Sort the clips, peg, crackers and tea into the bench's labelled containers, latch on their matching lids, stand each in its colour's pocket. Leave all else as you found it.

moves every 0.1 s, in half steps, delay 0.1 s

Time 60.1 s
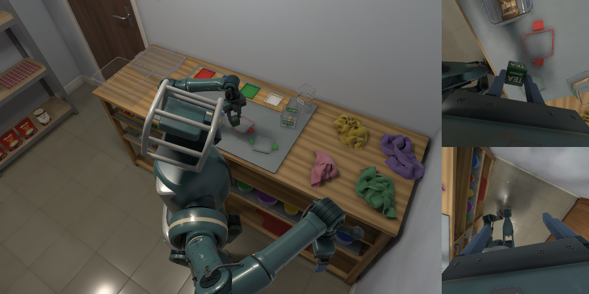C551 R547724330501600501501501400110e485673289 L496775512500600500592500540039e419732524

B520526448
B516521458
B511514473
B504506489
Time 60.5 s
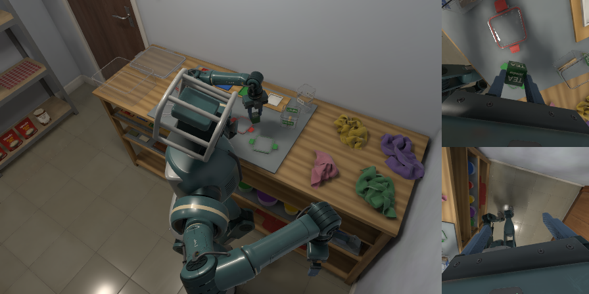C551 R545724327501600501487501401110e476673296 L520775515500600500597500526039e447732538

hold
hold
hold
hold
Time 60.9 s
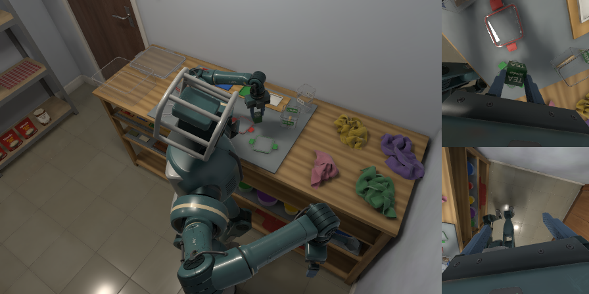C551 R544724327501600501486501401110e475672298 L520775515500600500597500525039e450732539

hold
hold
L516486509500502500500e512486508
L535474521500506500500e530476514
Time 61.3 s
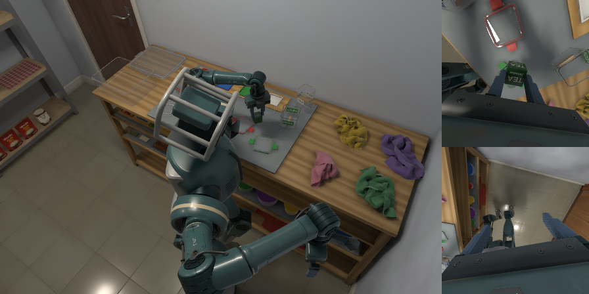C551 R544724327501600501486501401110e475672297 L521775515500600500597500525039e450732539

L558470537500510500500
L576472548500512500500
L586474554500512500500
L590478556500514500500
